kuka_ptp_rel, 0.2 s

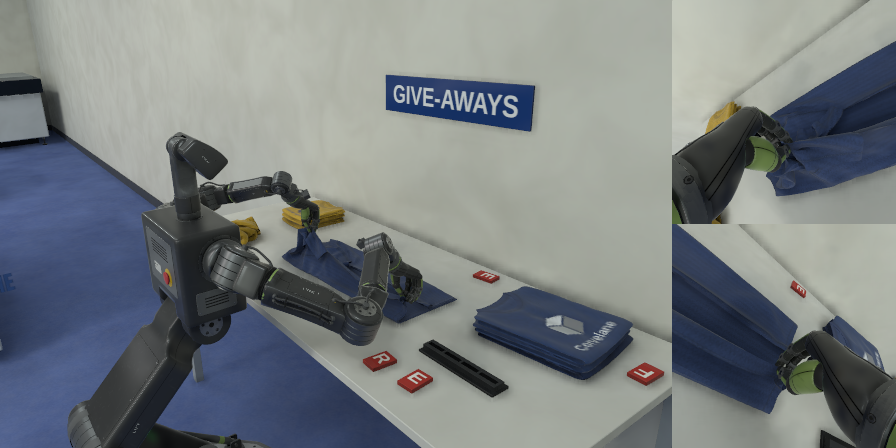R joints 58 49 -54 104 -134 78 -135, 553 -242 65, 1 0 -100, 100 -1 1, 0, tips 18 50 120, 22 59 126, 5 53 124, -13 51 122, -28 53 109. L joints 81 53 -70 107 -124 85 -120, 541 246 142, 0 -1 -100, -99 -17 0, 0, tips 14 -47 121, 22 -56 126, 3 -56 125, -13 -49 122, -28 -52 110. Torso joints 338. Base. Camera -435 -1341 828, 53 78 -34, 82 -58 -3

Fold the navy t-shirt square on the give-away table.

R: PTP_REL {A1 0.45, A2 -0.78, A3 -0.22, A4 -1.57, A5 0.62, A6 0.30, A7 -0.81}
L: PTP_REL {A1 -0.33, A2 -1.78, A3 -0.40, A4 -4.72, A5 0.30, A6 -2.65, A7 -3.80}
L: GRIP(0.1)
